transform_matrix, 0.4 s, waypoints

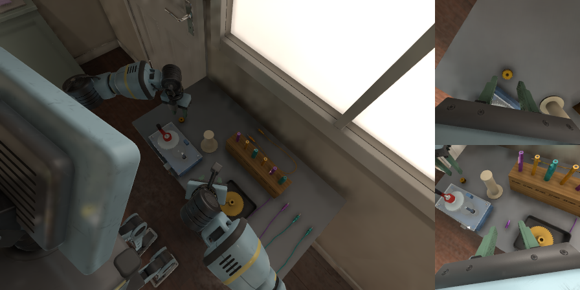R 472 -110 931, 48 33 -81, 57 -82 0, 45. L 611 221 845, -1 0 -100, 42 -91 -1, 42. Base. Camera 345 -248 1574, 33 29 -90, 69 -73 2
right matrix: 0.671 0.566 0.479 0.472 0.458 -0.825 0.332 -0.110 0.583 -0.003 -0.812 0.931; gripper: 0.045
left matrix: 0.906 0.422 -0.013 0.611 0.423 -0.906 0.000 0.221 -0.011 -0.006 -1.000 0.845; gripper: 0.042
base: 0.000 0.000 0.000

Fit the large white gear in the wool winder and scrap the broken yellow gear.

right matrix: 0.671 0.566 0.479 0.472 0.458 -0.824 0.333 -0.110 0.583 -0.004 -0.812 0.931
left matrix: 0.907 0.420 -0.005 0.612 0.420 -0.907 0.001 0.222 -0.005 -0.003 -1.000 0.795
